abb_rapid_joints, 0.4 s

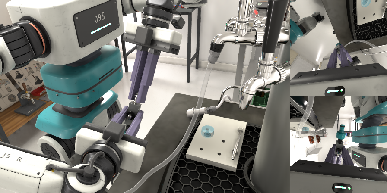R joints 100 71 -121 95 -5 79 82, 363 -194 1053, -26 95 -18, -95 -22 22, 26. L joints 97 2 -76 88 104 -78 -10, 367 -169 1092, -10 -44 -89, 99 -13 -5, 13. Torso joints 379. Base. Camera 652 -597 1417, -44 72 -54, 87 48 -7
T_ROB_R: MoveAbsJ [99.9,71.0,-121.4,95.2,-5.4,79.1,82.4], vmax, fine, tool0;
T_ROB_R: g_MoveTo 25.7;
T_ROB_L: MoveAbsJ [97.0,2.4,-76.1,87.5,104.1,-78.3,-9.9], vmax, fine, tool0;
T_ROB_L: g_MoveTo 13.1;
Set_torso [378.7];
Set_base [0.0,0.0,0.0];

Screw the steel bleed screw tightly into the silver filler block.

T_ROB_R: MoveAbsJ [100.1,71.0,-121.3,95.3,-5.6,79.1,82.6], vmax, fine, tool0;
T_ROB_R: g_MoveTo 0.0;
T_ROB_L: MoveAbsJ [94.4,1.8,-73.1,87.9,101.2,-80.6,-56.9], vmax, fine, tool0;
T_ROB_L: g_MoveTo 0.1;
Set_base [-0.1,0.0,0.0];
